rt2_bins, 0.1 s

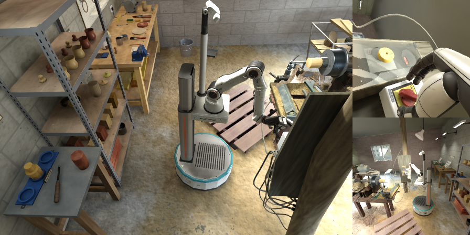R 551 -333 247, 16 -99 -1, 66 10 75, 66, tips 21 23 177, 34 110 178, 9 110 178, -14 57 94, -30 56 84. Base. Camera 84 -1329 1387, -18 67 -72, 98 20 -5

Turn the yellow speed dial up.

0 127 139 128 126 134 128 132 128 128 128 128 128 128 128 128 128 128 128 128 128 128 128 128 128 128
